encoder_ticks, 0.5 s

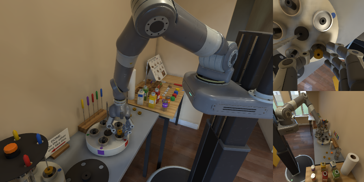R joints -40 65 -44 122 78 46 78, 475 -4 112, 1 1 -100, -95 -32 -1, 25, tips 0 -26 177, 30 31 178, 0 23 178, -30 31 178. Torso joints 933. Base. Camera 369 643 677, 3 -90 -44, -100 -6 5
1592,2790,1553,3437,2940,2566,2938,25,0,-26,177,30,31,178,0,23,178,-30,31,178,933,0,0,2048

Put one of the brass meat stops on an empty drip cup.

1598,2803,1562,3429,2958,2562,2928,30,0,-29,177,30,34,178,0,26,178,-30,34,178,933,0,0,2048
